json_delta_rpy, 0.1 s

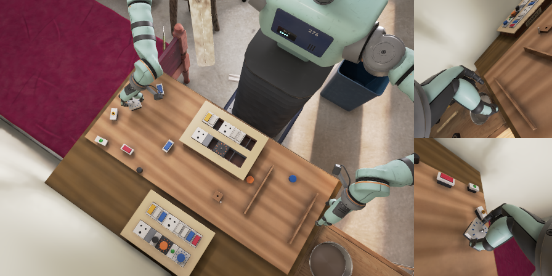R 528 -383 79, 0 0 -100, 80 -60 0, 26, tips 12 12 104, 13 64 105, 5 37 58. L 512 349 170, 0 0 -100, -100 1 0, 36, tips 13 -6 104, 13 -73 105, 5 -37 63. Base. Camera 708 57 1107, -20 -13 -97, -55 83 0

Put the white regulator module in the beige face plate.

{"right": {"position": {"x": -1.4, "y": 17.8, "z": 14.0}, "rotation": {"roll": 0.0, "pitch": 0.0, "yaw": 0.8}, "grip": 0.14}}
